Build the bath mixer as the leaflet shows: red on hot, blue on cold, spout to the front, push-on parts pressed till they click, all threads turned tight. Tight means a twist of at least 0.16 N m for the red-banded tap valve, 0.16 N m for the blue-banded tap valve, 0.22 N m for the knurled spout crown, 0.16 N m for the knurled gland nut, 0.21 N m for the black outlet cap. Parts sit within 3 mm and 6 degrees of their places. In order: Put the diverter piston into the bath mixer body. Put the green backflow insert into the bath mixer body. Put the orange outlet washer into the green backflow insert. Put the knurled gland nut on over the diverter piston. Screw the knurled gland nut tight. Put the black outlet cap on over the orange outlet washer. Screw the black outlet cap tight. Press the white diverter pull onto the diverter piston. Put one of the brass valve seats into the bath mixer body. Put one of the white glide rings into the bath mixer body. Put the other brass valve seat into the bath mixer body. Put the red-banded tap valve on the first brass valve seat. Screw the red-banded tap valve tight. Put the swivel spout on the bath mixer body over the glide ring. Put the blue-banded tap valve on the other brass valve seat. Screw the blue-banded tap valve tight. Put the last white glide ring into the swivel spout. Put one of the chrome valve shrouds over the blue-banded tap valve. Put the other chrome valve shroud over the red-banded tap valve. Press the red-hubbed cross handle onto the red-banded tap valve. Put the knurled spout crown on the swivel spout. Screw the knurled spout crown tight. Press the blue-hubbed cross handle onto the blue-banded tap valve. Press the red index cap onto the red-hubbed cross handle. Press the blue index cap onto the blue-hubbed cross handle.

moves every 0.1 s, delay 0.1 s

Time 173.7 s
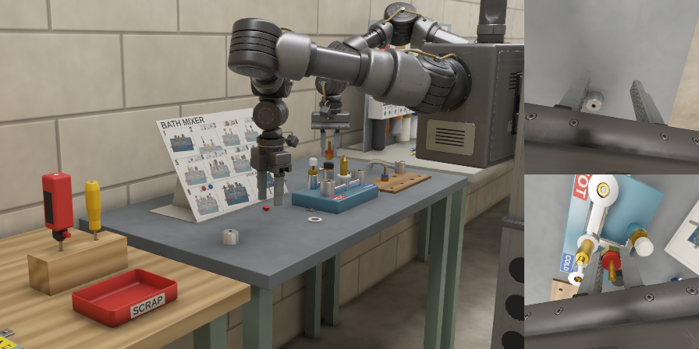C512 R552576689500600501400500504024e604479711 L507589609500600501556500417056e498495554

R498512465500483500500
R500517474500486500500
R501518486500491500500
R501515496
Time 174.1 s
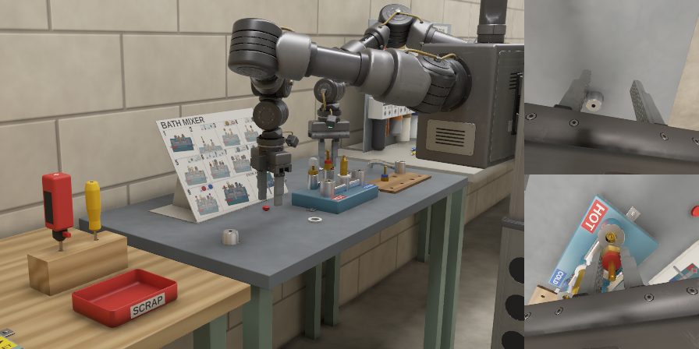C512 R550581674500600501402500479024e598481701 L507589609500600501556501417056e498495554

R501508500
hold
hold
hold
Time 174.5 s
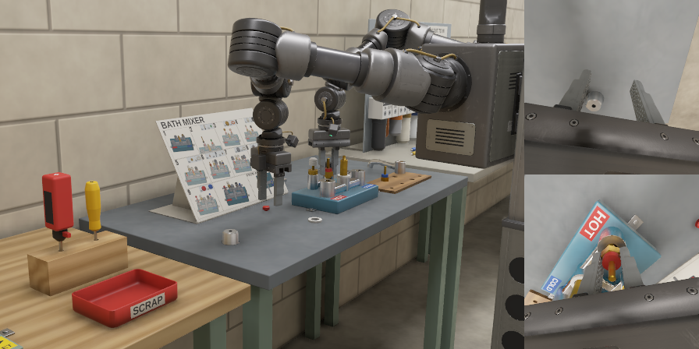C512 R550586673500600501403500476024e597484701 L507589609500600501556500417056e498495554

R500499501
R499500501
R499502500
R500504499
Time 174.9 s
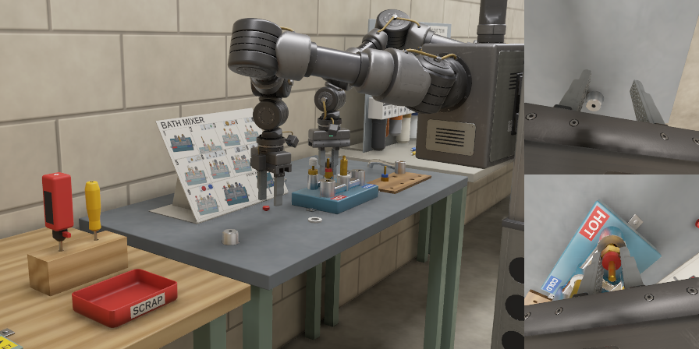C512 R550586673500600501403500477024e597484701 L507589609500600501556501417056e498495554

R501504499e499507503
R501502500e499509505
R500502501
R500502501
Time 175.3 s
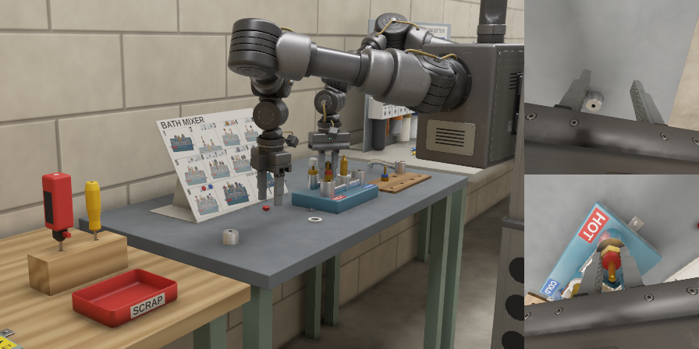C512 R550588672500600501403500477024e596488702 L507589609500600501556501417056e498495554

R500499500
hold
hold
hold
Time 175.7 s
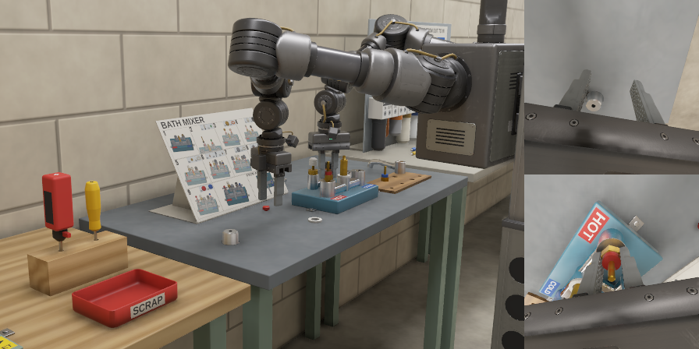C512 R550588672500600501403500477024e596488702 L507589609500600501556501417056e498495554

hold
hold
R500499500500508500500
R500499501500527500500
R500500501500544500500
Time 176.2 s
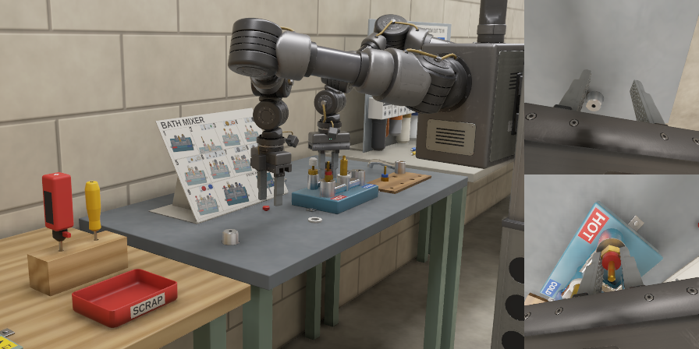C512 R550588672500600501401500487024e596489702 L507589609500600501556501417056e498495554

R500500501500549500500
R501500500500551501500
R501500500500551501500
R500501500500551500500
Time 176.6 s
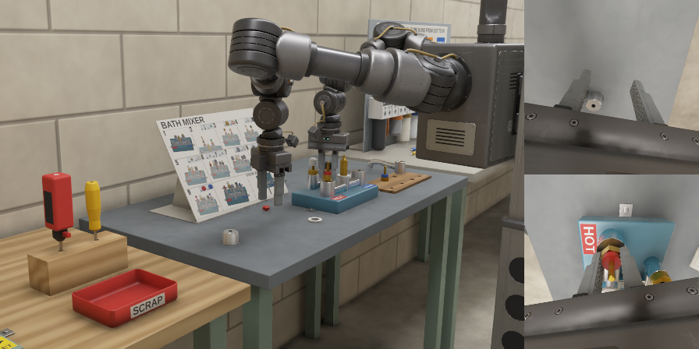C512 R550588672500600500412500548024e596493705 L507589609500600501556501417056e498495554

R501501500500551501500
R501500500500551501500
R501500500500551500500
R501500500500550500500
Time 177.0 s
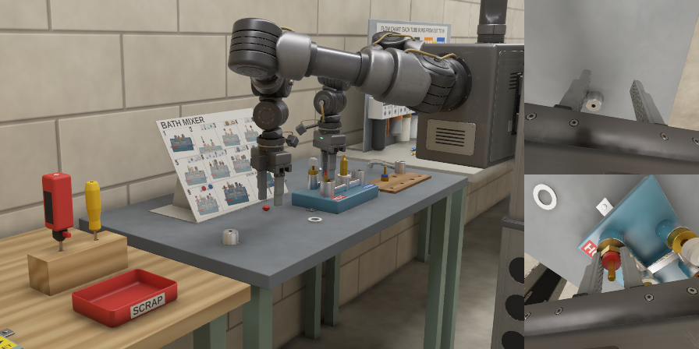C512 R550588672500600500471500596024e596499707 L507589609500600501556501417056e498495554

R501500500500551500500
R501500500500551500500
R501500500501551500500
R500501500501551500500
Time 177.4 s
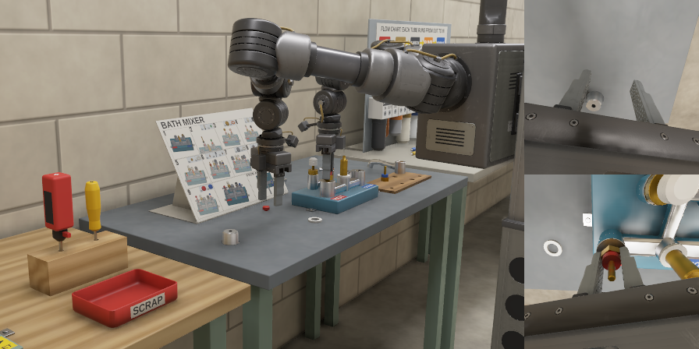C512 R550588672500600500553500585024e596506709 L507589609500600501556500417056e498495554

R501501500500551501500
R501500500500550501500
R500500500500551500500
R500500500500551500500
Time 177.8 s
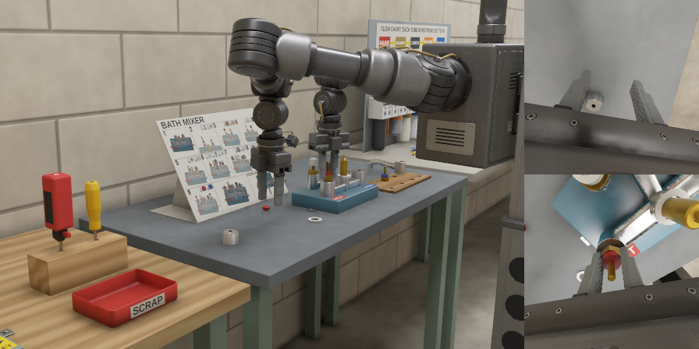C512 R550588672500600500594500533024e596509709 L507589609500600501556501417056e498495554

R500500500501551500500
R500501500500550500500
R500500500500550501500
R500500500501551500500
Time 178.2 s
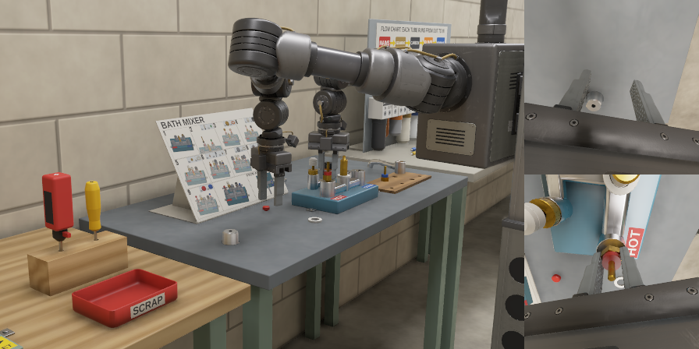C512 R550588672500600500587500451024e596509709 L507589609500600501556501417056e498495554

R500500500500551500500
R500500500500551501500
R500500500501551501500
R500501500501550501500
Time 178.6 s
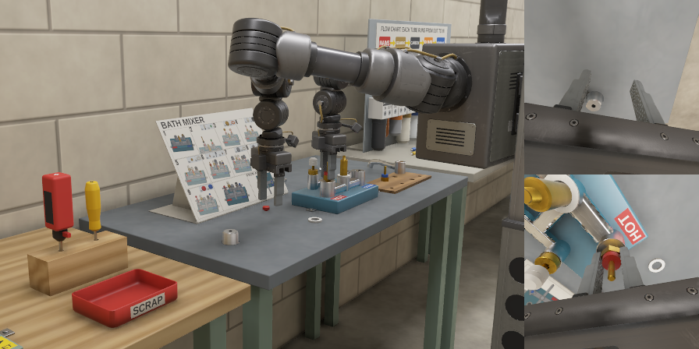C512 R550588672500600500529500404024e596509709 L507589609500600501556501417056e498495554

R500501500500548501500
R500501500500530500500
R500501500501511500500
hold
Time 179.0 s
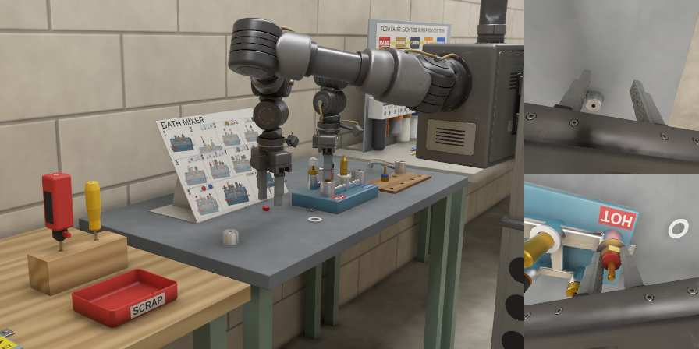C512 R550588672500600500476500403024e596509709 L507589609500600501556501417056e498495554

hold
R500499500500500500514
hold
hold
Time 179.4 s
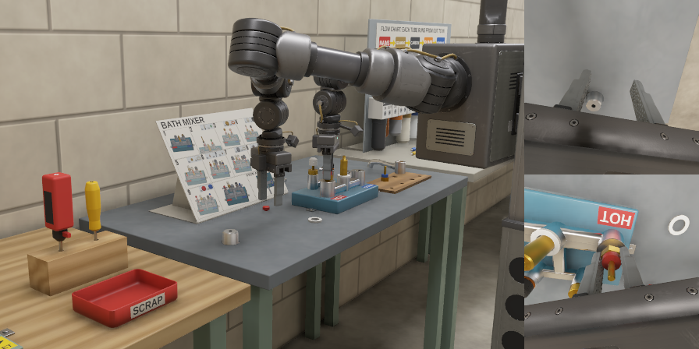C512 R550588672500600500473500404028e596509709 L507589609500600501556501417056e498495554

hold
R500499500500496500500
R500499500500477500500e500478496
R500500500500457500500e500461491
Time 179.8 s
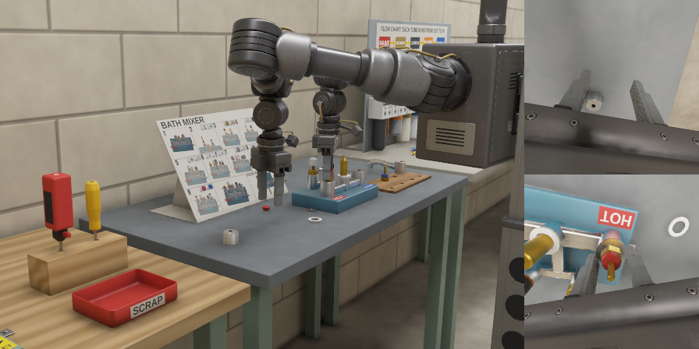C512 R550588672500600500479500402038e596509709 L507589609500600501556501417056e498495554

R501499501500447500500e500466490
R501499500500446500500
R500499500500446500500
R500499500500447500500
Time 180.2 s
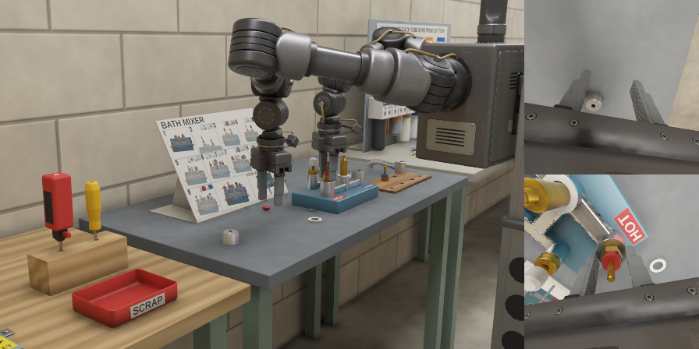C512 R550589672500600501554500416038e596496706 L507589609500600501556501417056e498495554

R500498500500446500500
R500498500500447500500
R500498500500447500500
R501499500500447499500
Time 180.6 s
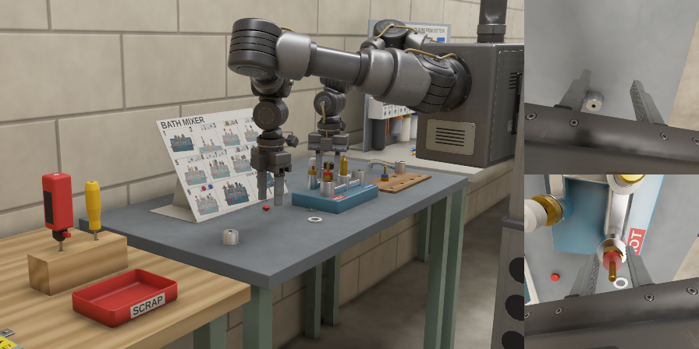C512 R550588672500600501598500480038e596491703 L507589609500600501556501417056e498495554

R500499501500446499500e500493495
R500499500500446500500
R500498500500446500500e501498500
R501498500500447500500
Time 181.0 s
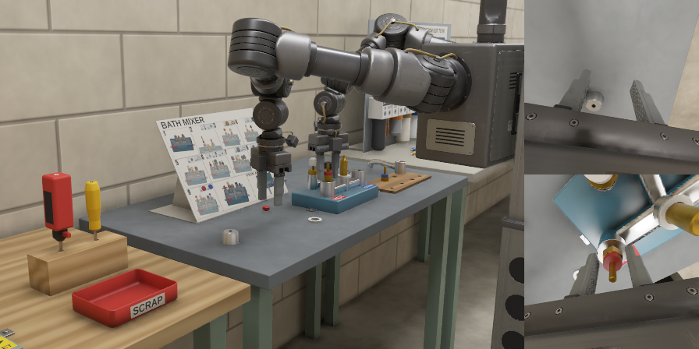C512 R550588672500600501576499565038e596487701 L507589609500600501556501417056e498495554

R500499500500446500500e500502502
R500499500500447500500e500502502
R500499500500447499500e500502501
R500499501500446499500e500501500
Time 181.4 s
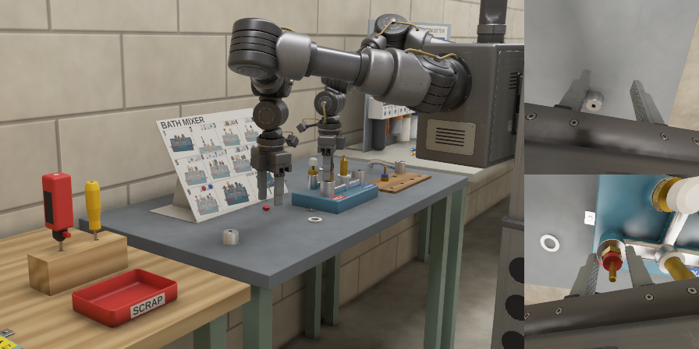C512 R550588672500600501516500599038e596487701 L507589609500600501556501417056e498495554

R500499500500446500500e500498499
R501499500500446500500e501498501
R501498500500446500500e500499500
R500499500500446499500e500501500
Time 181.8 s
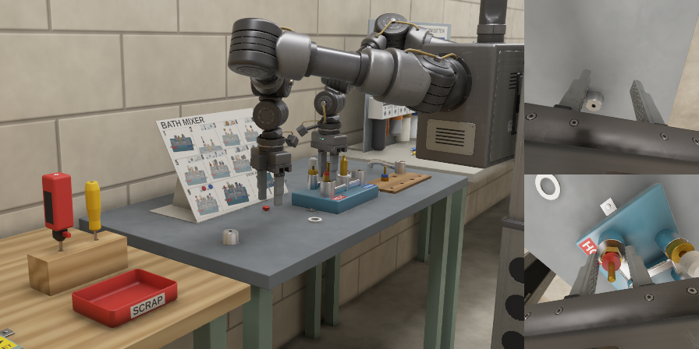C512 R550588672500600501432499573038e596487701 L507589609500600501556501417056e498495554

R500499500500447499500e500502501
R500499500500446500500e500501501
R500498501500446500500e501498501
R500499501500450499500
